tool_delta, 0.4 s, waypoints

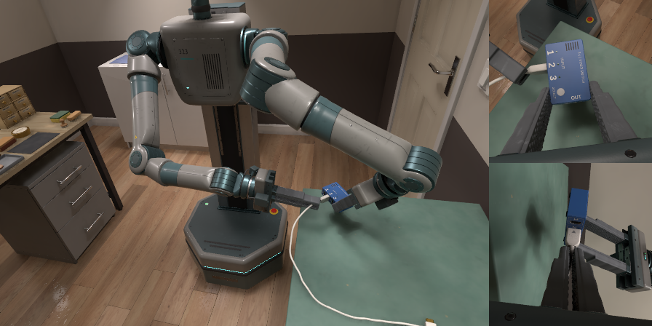R 145 567 595, 95 13 -29, 10 -99 -13, 5. L 226 567 587, -27 80 53, 90 1 44, 49. Camera 641, -5 58 82, 100 8 0

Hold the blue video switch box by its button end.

R518501513499501500495 L500499500500500500490
